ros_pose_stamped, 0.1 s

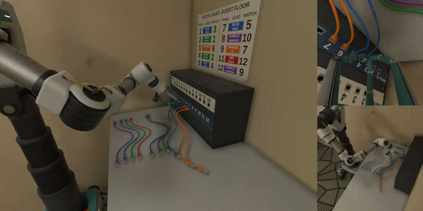R 689 87 918, 63 26 -73, -37 93 2, 7, tips 0 -21 199, 4 2 199, -4 1 199. Base. Camera 395 -685 1262, 22 89 -40, 96 -27 -6
pose: {position: {x: 0.6893, y: 0.0865, z: 0.9182}, orientation: {x: -0.173, y: 0.914, z: 0.076, w: 0.358}}
gripper: {position: 0.0068}
thumb: {thumb_x: 0.0000, thumb_y: -0.0208, thumb_z: 0.1986}
index: {index_x: 0.0036, index_y: 0.0017, index_z: 0.1994}
middle: {middle_x: -0.0045, middle_y: 0.0008, middle_z: 0.1991}
base: {forward: 0.0000, left: 0.0000, turn_left: 0.000}

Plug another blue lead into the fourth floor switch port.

pose: {position: {x: 0.6908, y: 0.0862, z: 0.9179}, orientation: {x: -0.171, y: 0.917, z: 0.075, w: 0.353}}
gripper: {position: 0.0105}
thumb: {thumb_x: 0.0000, thumb_y: -0.0124, thumb_z: 0.1968}
index: {index_x: -0.0103, index_y: -0.0054, index_z: 0.1934}
middle: {middle_x: 0.0092, middle_y: -0.0050, middle_z: 0.1934}
base: {forward: 0.0000, left: -0.0001, turn_left: 0.000}
